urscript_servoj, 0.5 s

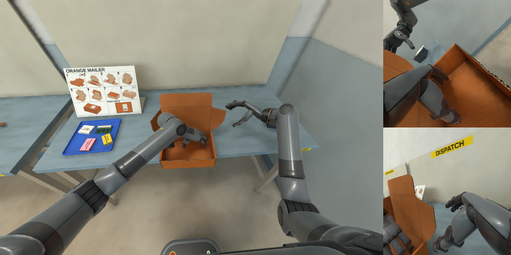R joints 17 17 18 94 75 -72 -9, 626 -240 1029, 10 79 -60, 92 15 36, 85, tips 17 -4 123, 28 97 125, 6 98 124, -17 97 121. L joints 35 19 -43 90 57 -66 -42, 555 -46 896, 14 -1 -99, -3 100 -1, 83, tips 17 3 123, 28 -96 125, 6 -96 125, -17 -97 121. Torso joints 740. Base. Camera 129 -6 1495, 68 -5 -73, -7 -100 0
servoj([0.2951, 0.3024, 0.3143, 1.6388, 1.3118, -1.2506, -0.1638]) # right
rq_move(29) # right
set_thumb([0.017, -0.004, 0.123]) # right
set_index([0.028, 0.097, 0.125]) # right
set_middle([0.006, 0.098, 0.124]) # right
set_ring([-0.017, 0.097, 0.121]) # right
servoj([0.6145, 0.3378, -0.7486, 1.5635, 0.9872, -1.1499, -0.7392]) # left
rq_move(35) # left
set_thumb([0.017, 0.003, 0.123]) # left
set_index([0.028, -0.096, 0.125]) # left
set_middle([0.006, -0.096, 0.125]) # left
set_ring([-0.017, -0.097, 0.121]) # left
set_torso([0.740])
set_base([0.000, 0.000, 0.0000])

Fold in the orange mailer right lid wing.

servoj([0.3075, 0.3054, 0.3125, 1.6141, 1.3121, -1.2485, -0.1718]) # right
rq_move(30) # right
set_thumb([0.017, -0.004, 0.124]) # right
set_ring([-0.017, 0.098, 0.121]) # right
servoj([0.6348, 0.2779, -0.7697, 1.3819, 1.0243, -1.0760, -0.8214]) # left
rq_move(34) # left
set_middle([0.006, -0.097, 0.125]) # left
set_ring([-0.018, -0.097, 0.121]) # left
set_base([0.000, 0.000, 0.0001])
